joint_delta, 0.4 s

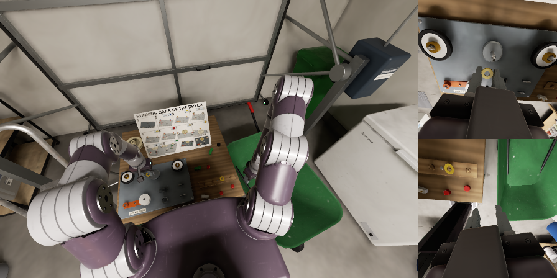R joints 30 49 8 141 -1 -18 -45, 254 -301 136, 0 0 -100, 26 -96 0, 38. L joints 5 26 68 63 2 23 -12, 426 215 104, 0 -2 -100, -9 -100 1, 26. Torso joints 904. Base. Camera 13 -19 909, 56 -15 -82, -25 -97 0

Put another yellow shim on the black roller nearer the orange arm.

R499500500500502500499500 L635577421427484574379492 B500500500
